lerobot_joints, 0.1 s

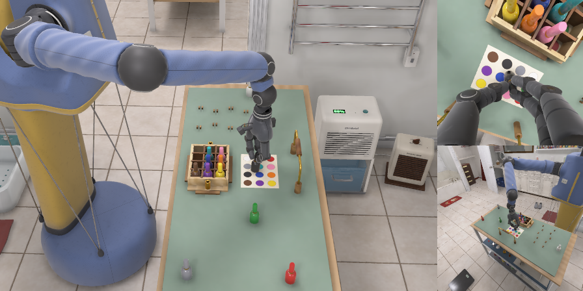R joints 108 26 -120 96 -66 16 28, 802 -118 81, -4 3 -100, -65 76 4, 1, tips 0 -13 176, 15 11 177, -15 10 177. Torso joints 691. Base. Camera 1113 -1448 1309, -24 71 -66, 95 32 0
{"j1.pos": 107.8, "j2.pos": 25.7, "j3.pos": -120.1, "j4.pos": 95.6, "j5.pos": -65.9, "j6.pos": 16.1, "j7.pos": 28.5, "grip.pos": 1, "thumb_x.pos": 0.0, "thumb_y.pos": -13.1, "thumb_z.pos": 175.9, "index_x.pos": 15.2, "index_y.pos": 11.4, "index_z.pos": 177.5, "middle_x.pos": -15.2, "middle_y.pos": 10.0, "middle_z.pos": 176.8, "t1.pos": 690.7, "forward.pos": 0.0, "left.pos": 0.0, "turn_left.pos": 0.0}

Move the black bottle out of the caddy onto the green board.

{"j1.pos": 107.8, "j2.pos": 25.6, "j3.pos": -120.1, "j4.pos": 95.6, "j5.pos": -65.9, "j6.pos": 16.1, "j7.pos": 28.5, "grip.pos": 0, "thumb_x.pos": 0.0, "thumb_y.pos": -7.8, "thumb_z.pos": 174.0, "index_x.pos": 15.2, "index_y.pos": 7.1, "index_z.pos": 175.5, "middle_x.pos": -15.2, "middle_y.pos": 7.1, "middle_z.pos": 176.0, "t1.pos": 690.6, "forward.pos": 0.0, "left.pos": 0.0, "turn_left.pos": 0.0}
